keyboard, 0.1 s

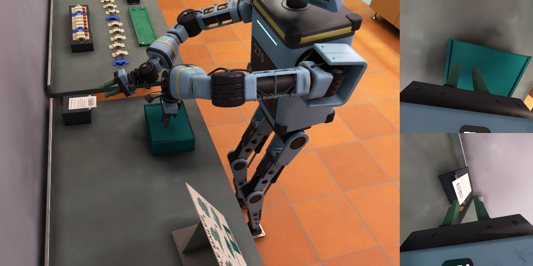R -353 953 1180, -90 38 -20, -37 -93 -7, 34. L -81 945 995, -16 99 -4, -23 1 97, 28. Base. Camera 1876, 4 71 71, 100 -6 0

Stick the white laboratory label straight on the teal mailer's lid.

L> d1
